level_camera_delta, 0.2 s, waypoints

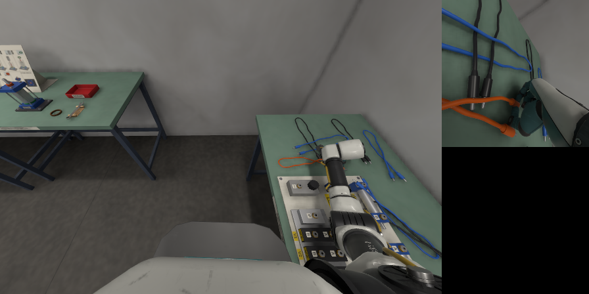R 603 647 400, 35 91 -20, 49 0 87, 1, tips 18 36 103, 18 62 105, 6 44 69, -10 41 61, -21 40 55. Base. Head 2 52. Camera 644, 0 79 61, 100 0 0

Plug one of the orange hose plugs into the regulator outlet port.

R500498499500500500504t500496502i500502501m500500498r500500498l500500498
